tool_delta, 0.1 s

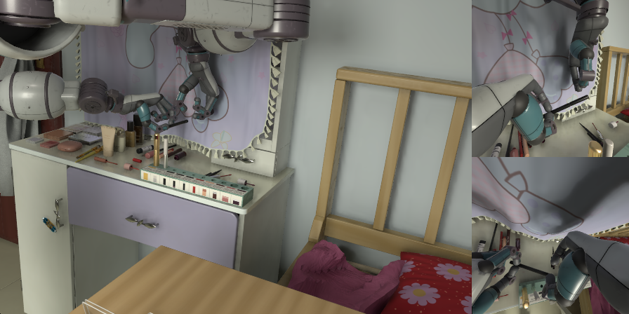R -115 367 1405, -40 87 -27, 78 48 41, 13, tips 24 34 133, 26 82 136, 8 54 92. L -176 425 1463, 69 72 -7, -52 43 -74, 0, tips 25 -46 134, 27 -68 136, 9 -56 79. Base. Camera 551, 3 33 94, 100 -8 0

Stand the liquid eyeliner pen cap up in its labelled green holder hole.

R488502491496534487501t500500500i500500500m500500500 L508501507499506493500t500492496i502510494m500500500 B500500500
